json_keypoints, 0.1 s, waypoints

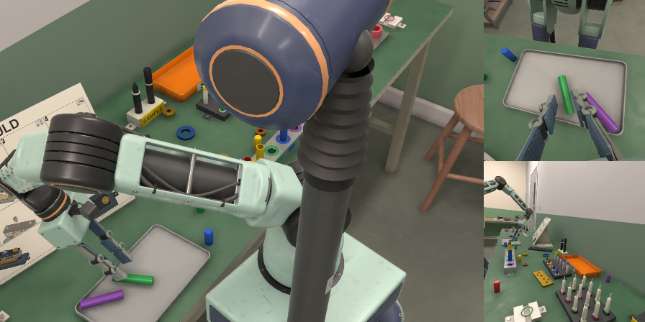R 346 170 60, -43 -31 -85, -60 80 1, 30. Base. Camera -313 525 1051, 48 -52 -70, -73 -68 1
{"arm": {"points": [397.8, 208.1, 161.2, 361.1, 150.2, 59.6, 331.1, 190.8, 59.9]}, "base": [0.0, 0.0, 0.000]}

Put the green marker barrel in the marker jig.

{"arm": {"points": [398.3, 206.8, 159.0, 361.4, 149.5, 57.1, 331.5, 190.3, 57.5]}, "base": [0.0, -0.1, 0.000]}
